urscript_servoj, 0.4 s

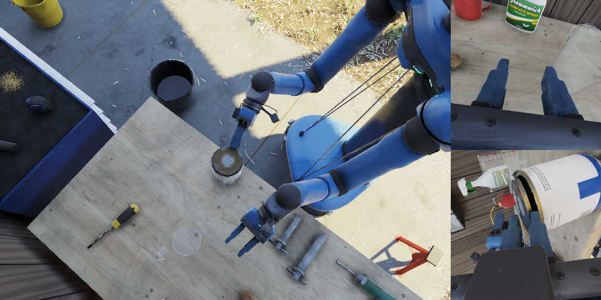R joints -21 23 112 34 -75 64, 588 112 139, 50 78 -38, -20 -32 -93, 14. L joints 16 20 119 -17 -76 -160, 628 437 142, 75 51 -41, 60 -79 12, 44. Torso joints 583. Camera 660 480 1222, -3 -31 -95, -99 12 0
servoj([-0.3723, 0.3930, 1.9621, 0.5955, -1.3008, 1.1251]) # right
rq_move(216) # right
servoj([0.2744, 0.3516, 2.0794, -0.3023, -1.3182, -2.7915]) # left
rq_move(136) # left
set_torso([0.583])

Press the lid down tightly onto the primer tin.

servoj([-0.3561, 0.3811, 2.0024, 0.5998, -1.3411, 1.1322]) # right
